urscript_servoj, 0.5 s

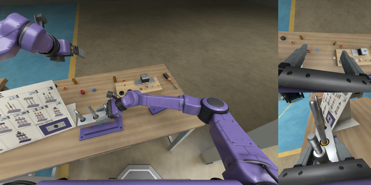R joints 74 15 87 92 115 36 -66, 396 210 127, -22 88 -42, 97 24 -1, 56. L joints 161 59 38 111 71 70 31, 574 311 371, 71 5 -71, 7 -100 0, 94. Torso joints 684. Base. Head 0 50. Camera 128 1 636, 64 0 -77, 0 -100 0
servoj([1.2973, 0.2599, 1.5208, 1.6048, 2.0107, 0.6326, -1.1550]) # right
rq_move(103) # right
servoj([2.8092, 1.0223, 0.6591, 1.9443, 1.2353, 1.2275, 0.5336]) # left
rq_move(0) # left
set_torso([0.684])
set_base([0.000, 0.000, 0.0000])
set_head([-0.0010, 0.8720])

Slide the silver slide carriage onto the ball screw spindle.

servoj([1.2961, 0.2570, 1.5255, 1.5982, 2.0147, 0.6478, -1.1695]) # right
rq_move(63) # right
set_base([0.000, 0.000, -0.0003])
